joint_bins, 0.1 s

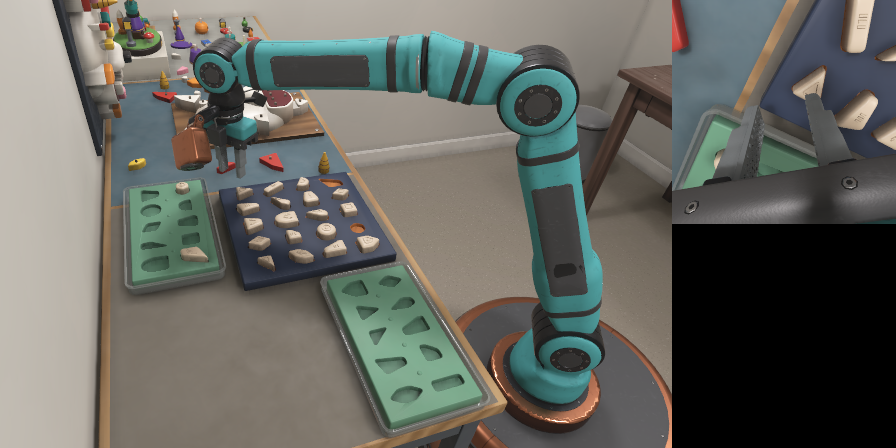R joints 32 19 80 0 81 -75, 727 -411 80, -1 0 -100, -68 73 1, 35. Base. Camera 824 493 673, -27 -72 -64, -95 31 6

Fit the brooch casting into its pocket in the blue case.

126 135 118 129 131 138 82 128 128 128
